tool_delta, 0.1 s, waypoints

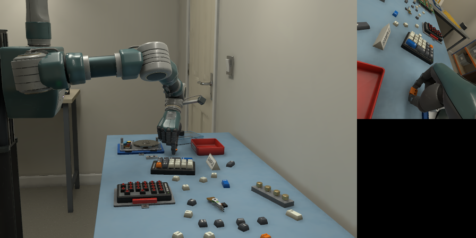R -14 378 1330, 0 100 -1, -20 -1 -98, 3, tips 17 34 125, 18 58 126, 7 45 63, -10 43 56, -22 42 51. Base. Camera 1246, 0 20 98, 100 -1 0

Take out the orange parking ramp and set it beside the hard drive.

R499501499500501499497t500502500i500498500m500500500r500500500l501499501 B500499500
